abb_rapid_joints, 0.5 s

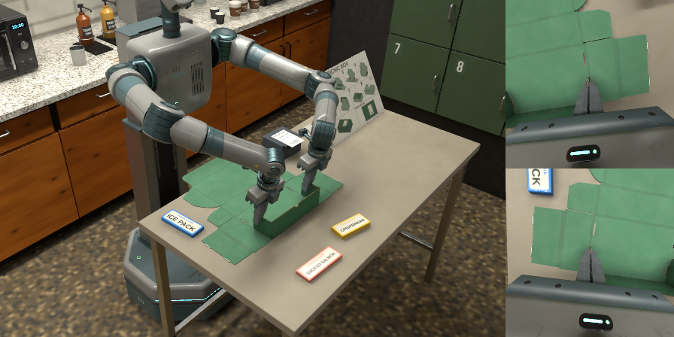R joints 101 23 -124 82 116 -71 48, 634 -164 55, -22 1 -98, 1 100 1, 2. L joints 77 19 -82 77 86 -98 55, 641 87 53, -20 2 -98, 4 100 1, 2. Torso joints 719. Base. Camera 1485 -1127 1155, -55 61 -57, 74 68 1
T_ROB_R: MoveAbsJ [101.1,23.5,-123.7,81.7,116.4,-70.9,47.6], vmax, fine, tool0;
T_ROB_R: g_MoveTo 1.9;
T_ROB_L: MoveAbsJ [77.4,19.0,-81.5,77.2,86.3,-98.2,55.5], vmax, fine, tool0;
T_ROB_L: g_MoveTo 1.8;
Set_torso [718.7];
Set_base [0.0,0.0,0.0];

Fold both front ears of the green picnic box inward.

T_ROB_R: MoveAbsJ [101.5,23.0,-124.4,81.9,119.7,-61.9,89.9], vmax, fine, tool0;
T_ROB_R: g_MoveTo 0.5;
T_ROB_L: MoveAbsJ [75.6,18.4,-78.1,76.4,86.5,-91.9,98.7], vmax, fine, tool0;
T_ROB_L: g_MoveTo 0.0;
Set_base [0.2,-0.1,0.0];
